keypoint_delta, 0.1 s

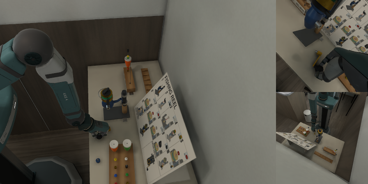R -157 951 499, -17 98 -5, 95 17 26, 12, tips 15 28 124, 15 64 125, 7 45 63. Base. Camera 973, 3 77 63, 100 -4 0

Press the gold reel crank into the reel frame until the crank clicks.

R501500497509502508487498501t501512497i502489497m500500500 B500500500
